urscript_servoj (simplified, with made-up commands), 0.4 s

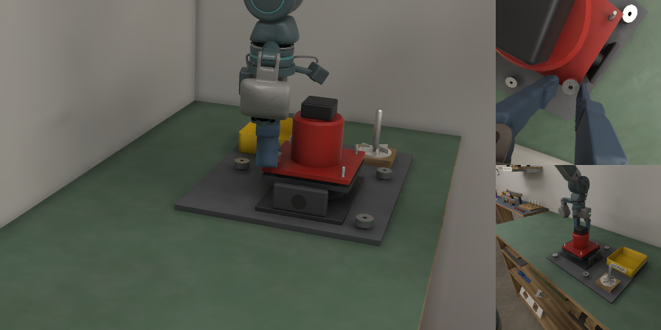R joints -18 46 88 0 46 -13, 618 190 90, -1 0 -100, -51 86 0, 34. Torso joints 256. Camera 40 1086 488, 53 -77 -36, -82 -58 4
servoj([-0.3116, 0.8046, 1.5409, 0.0006, 0.7980, -0.2224])
rq_move(158)
set_torso([0.256])

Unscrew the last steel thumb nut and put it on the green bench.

servoj([-0.3074, 0.7992, 1.5522, 0.0029, 0.7860, -0.3291])
rq_move(254)
